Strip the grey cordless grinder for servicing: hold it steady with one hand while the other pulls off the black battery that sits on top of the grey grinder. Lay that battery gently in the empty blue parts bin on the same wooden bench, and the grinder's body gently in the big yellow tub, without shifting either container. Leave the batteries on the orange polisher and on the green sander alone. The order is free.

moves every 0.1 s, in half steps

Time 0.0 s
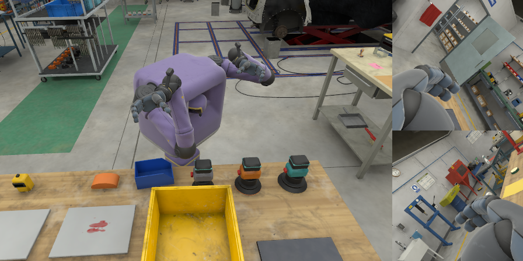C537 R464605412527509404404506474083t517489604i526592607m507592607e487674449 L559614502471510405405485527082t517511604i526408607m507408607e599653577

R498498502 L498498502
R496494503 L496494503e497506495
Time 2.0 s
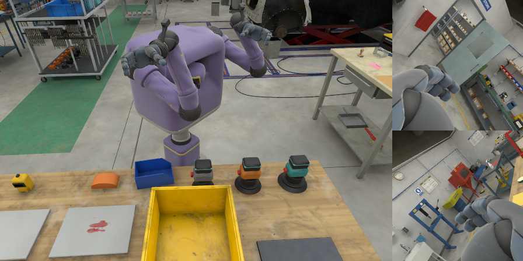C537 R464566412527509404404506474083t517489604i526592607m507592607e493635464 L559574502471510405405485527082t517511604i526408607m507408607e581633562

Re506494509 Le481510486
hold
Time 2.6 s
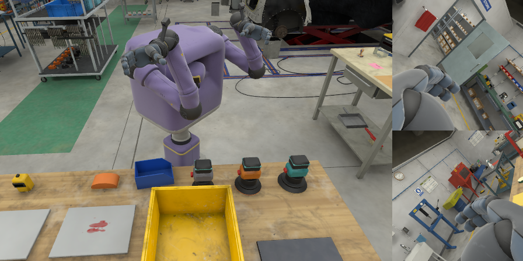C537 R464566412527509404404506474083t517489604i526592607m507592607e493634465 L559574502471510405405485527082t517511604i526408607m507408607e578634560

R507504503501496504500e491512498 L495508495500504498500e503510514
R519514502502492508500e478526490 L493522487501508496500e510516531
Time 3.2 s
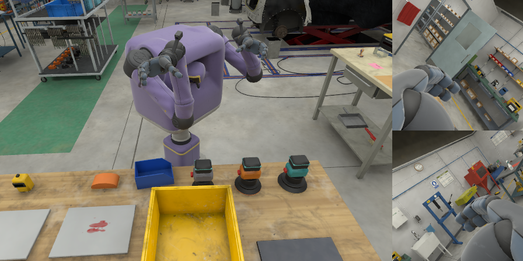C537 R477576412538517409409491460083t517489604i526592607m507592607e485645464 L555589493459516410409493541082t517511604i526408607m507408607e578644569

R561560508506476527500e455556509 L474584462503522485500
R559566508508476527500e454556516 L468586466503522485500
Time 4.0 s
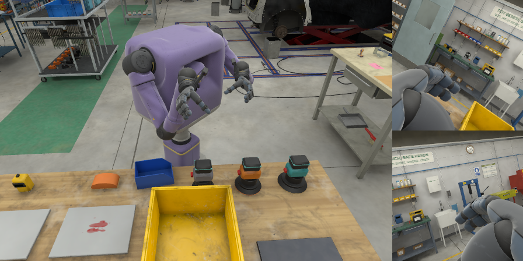C537 R501611418552547429436466431083t517489604i526592607m507592607e465667473 L542629477436533430428508569082t517511604i526408607m507408607e570660583

R533586530512480526500 L472586461505522485500
R527588531512480526500 L474586461505522485500
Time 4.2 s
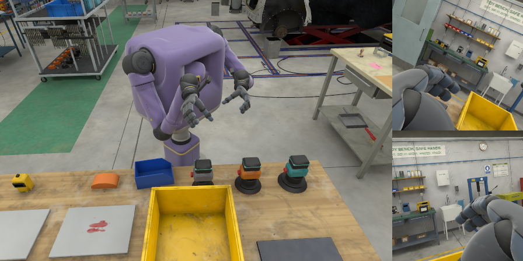C537 R505621421552555435445463425083t517489604i526592607m507592607e460671476 L539639472433538436435511575082t517511604i526408607m507408607e570660583

R521588532512480526500 L472584461505524485500
R515590536513480526500 L471584459505524485500
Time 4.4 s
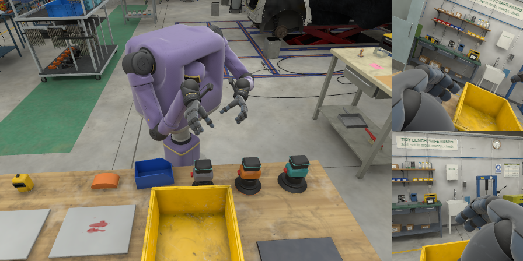C537 R507631425551563441455462419083t517489604i526592607m507592607e455674480 L536649468430543444443513581082t517511604i526408607m507408607e571659581

R510588537515482525500 L471586459503522487500
R506588538515482523500 L469586459503524487500
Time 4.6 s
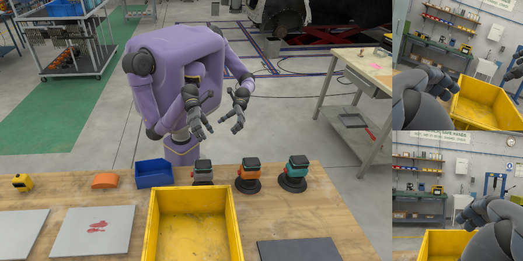C537 R508641429548571449464463414083t517489604i526592607m507592607e449677484 L532659464427548450451514586082t517511604i526408607m507408607e571657578

R502588538517482523500 L470586461505524485500e514458448
R497578537517484521500 L474576464505520485500e511454445
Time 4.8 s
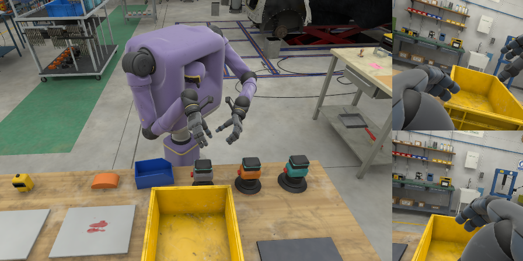C537 R508651433545578457473466410083t517489604i526592607m507592607e444678488 L529668459426553458460516590082t517511604i526408607m507408607e572653572

R494558530514488518500 L480558473504516489500
R493542524511490512500 L484544483503512493500
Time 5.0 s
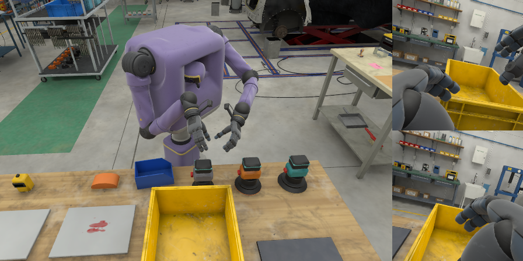C537 R508657436542583462478469407083t517489604i526592607m507592607e440679490 L527674456426556462465516592082t517511604i526408607m507408607e573649567

R494538522508492511500 L485538485503510493500e502462459
R494538522508492511500 L487538484503510493500e495466458
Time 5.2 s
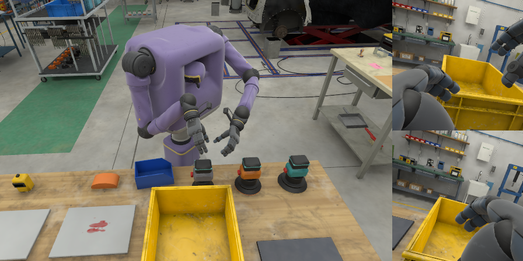C537 R507662438540585466482471406083t517489604i526592607m507592607e438680491 L526679455426558466469516594082t517511604i526408607m507408607e573645562

R491546524513490512500 L488542482501510494500e475500468
R488556529515488513500 L484548483501510494500e451538479
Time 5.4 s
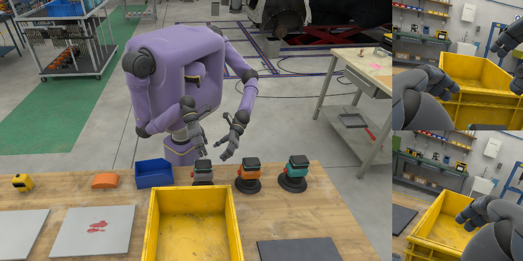C537 R506668441537589472488475404083t517489604i526592607m507592607e435680493 L525684452426560469473516595082t517511604i526408607m507408607e571644558

R486560533515486515500 L483552487501510494500
R484560534515486515500 L486550491
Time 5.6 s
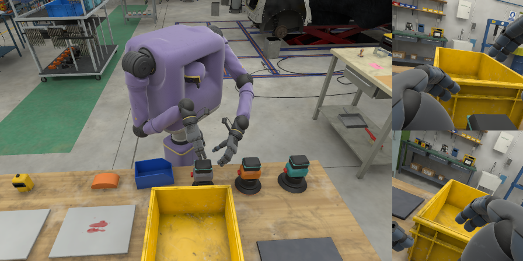C537 R504675445533592480494480402083t517489604i526592607m507592607e431681495 L524690451427562471476516596082t517511604i526408607m507408607e564650557

R486556529515488513500 L489546496499504496500
R490542522512490510500 L494532499
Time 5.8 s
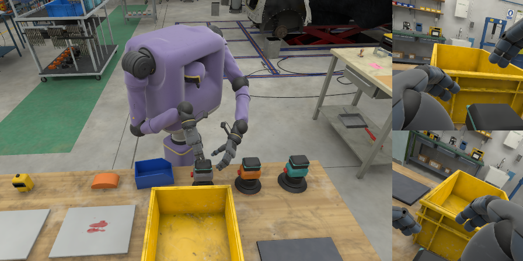C537 R503681448529595486499486401083t517489604i526592607m507592607e427681497 L522696450427562472478516596082t517511604i526408607m507408607e559654556

R493524516507494505500 L498516502
L498506502e497498496
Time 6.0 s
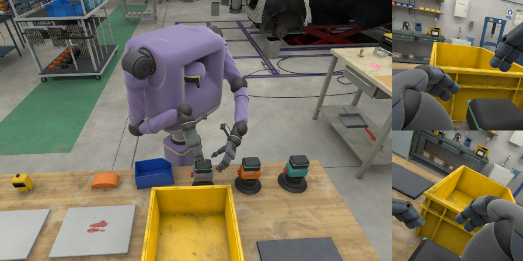C537 R502683449528595489501488401083t517489604i526592607m507592607e426681497 L522697450427562472477516596082t517511604i526408607m507408607e557655556

R499500504
L500496502500500500500
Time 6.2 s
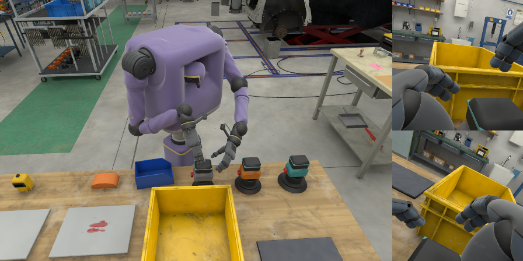C537 R502683449528595489501488401083t517489604i526592607m507592607e425680498 L522697450427562472478516596082t517511604i526408607m507408607e557654555

hold
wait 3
R499494504 L499494504
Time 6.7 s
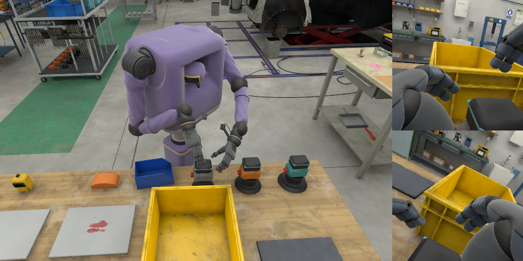C537 R502683449528595489501488401083t517489604i526592607m507592607e425680498 L522697450427562472477516596082t517511604i526408607m507408607e557654555

hold
L499494504
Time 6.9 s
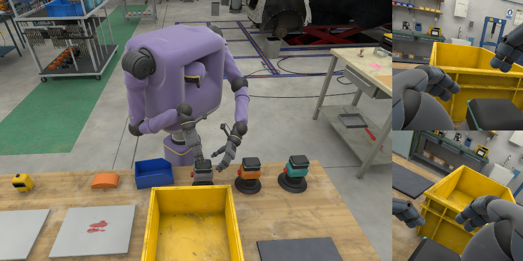C537 R502683449529595489501488401083t517489604i526592607m507592607e425681498 L522697451427563472478516596082t517511604i526408607m507408607e557654555

L499496504
hold
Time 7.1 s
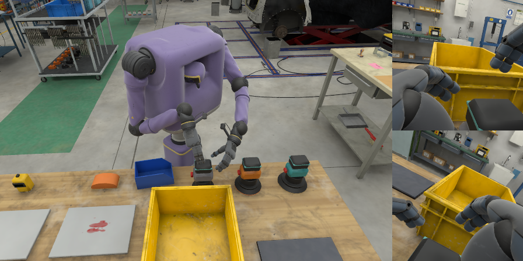C537 R502683449529595489501488401083t517489604i526592607m507592607e425681498 L523697451427563472477516596082t517511604i526408607m507408607e558654556

hold
R498502502e500502488 L498502502e480522504
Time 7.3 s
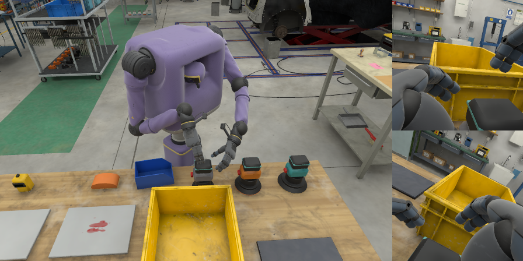C537 R502683449529595489501488401083t517489604i526592607m507592607e425681498 L523697451427562472478516596082t517511604i526408607m507408607e558654556

R498516502500500502500e494512473 L498512500e455556511
R498526502e491522467 L498524502e441574510
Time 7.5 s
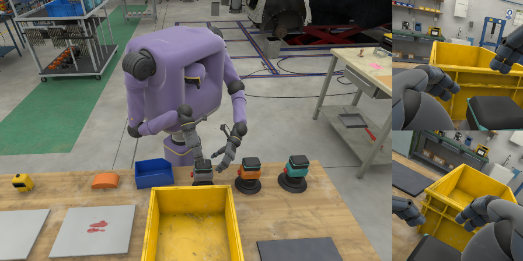C537 R502686449528595489501488401083t517489604i526592607m507592607e424681495 L522699451427562473478516596082t517511604i526408607m507408607e553660557

R500524502e494522469 L502526502e444566507
R500512502e494512473 L504512501e451542502
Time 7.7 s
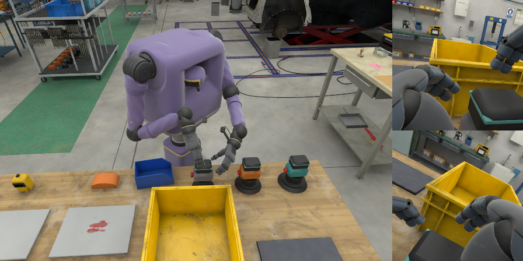C537 R502688449528595489501488401083t517489604i526592607m507592607e424684492 L522702451427562473478515596082t517511604i526408607m507408607e547667558

Re495500485 Le469518500
hold
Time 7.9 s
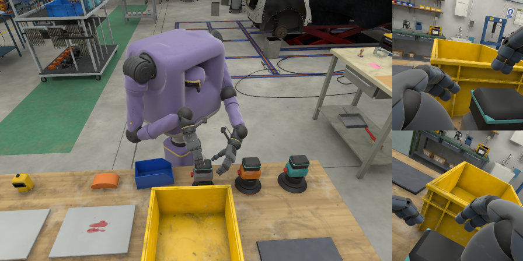C537 R502688449528595489501488401083t517489604i526592607m507592607e423685490 L523702451427562473478516596082t517511604i526408607m507408607e543670558

hold
hold
L498498502
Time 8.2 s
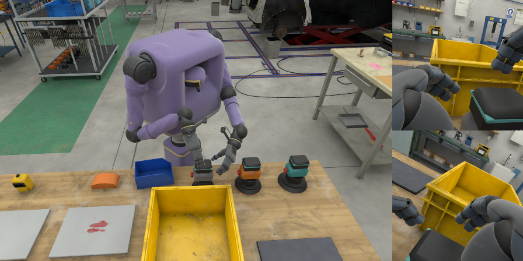C537 R502688449528595489501488401083t517489604i526592607m507592607e423684490 L522702451427562473478516596082t517511604i526408607m507408607e543670558

Le513494502
Le529488500
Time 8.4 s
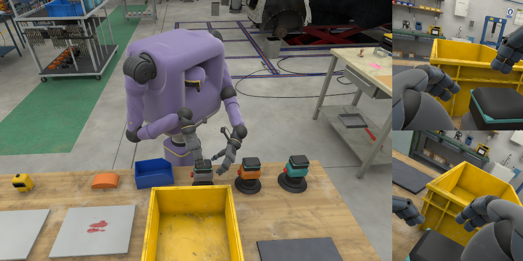C537 R502688449528595489501488401083t517489604i526592607m507592607e423684490 L522702451427562473478516596082t517511604i526408607m507408607e544669558

Le535484501
L499498504e535482499
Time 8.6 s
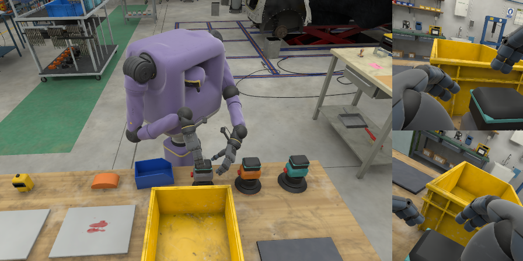C537 R502688449528595489501488401083t517489604i526592607m507592607e423684490 L522702451427562473478516596082t517511604i526408607m507408607e548668558

Le532480497
Le529478494
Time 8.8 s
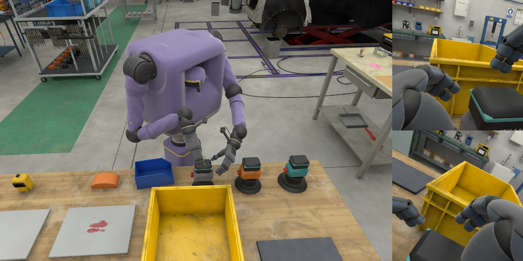C537 R502688449528595489501488401083t517489604i526592607m507592607e423684490 L522702451427562473478516596082t517511604i526408607m507408607e551666557

Le529476492
L499498504e525476493
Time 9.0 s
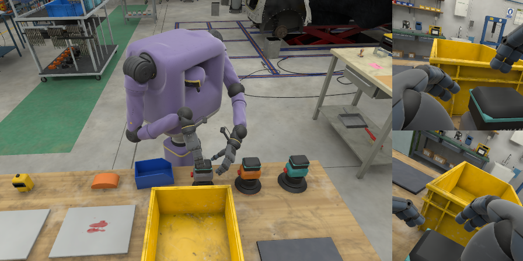C537 R502688449528595489501488401083t517489604i526592607m507592607e423684490 L522702451427562472477516596082t517511604i526408607m507408607e555663557

Le523478491
L496498503e518478490
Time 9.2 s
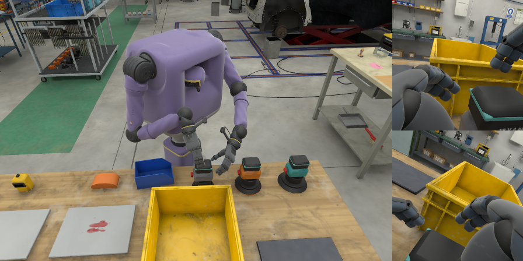C537 R502688449528595489501488401083t517489604i526592607m507592607e423684490 L523702451427562472477516596082t517511604i526408607m507408607e557661556

L496498503e516480491
Le514480491
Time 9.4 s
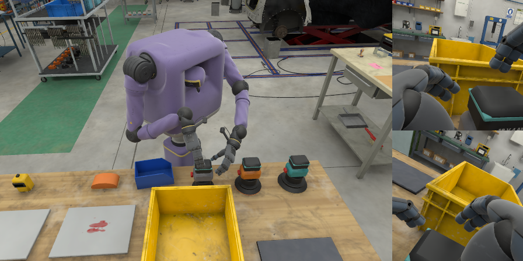C537 R502688449528595489501488401083t517489604i526592607m507592607e423684490 L522702451427562472477516596082t517511604i526408607m507408607e559658555

Le513480491
Le511480492
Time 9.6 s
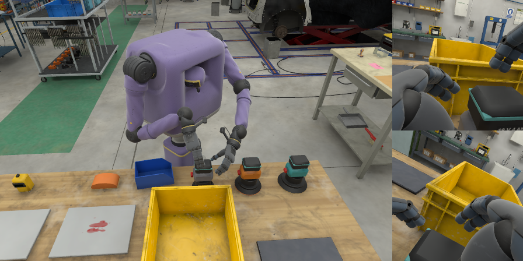C537 R502688449528595489501488401083t517489604i526592607m507592607e423684490 L522702451427562472477516596082t517511604i526408607m507408607e561656554

R498500502 L497500505
R500506500e500502508 L492504502
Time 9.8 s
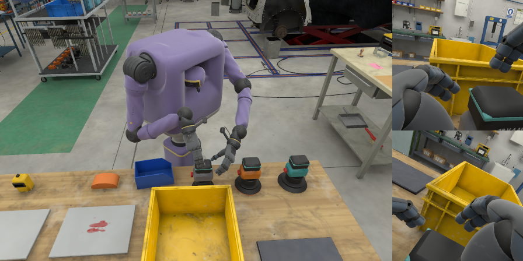C537 R502688449528595489501488401083t517489604i526592607m507592607e423684490 L522702451427563472477516596082t517511604i526408607m507408607e561655553

R502514498e502504520 L484512499
R505524495500498500500e501506526 L475518497500498500500
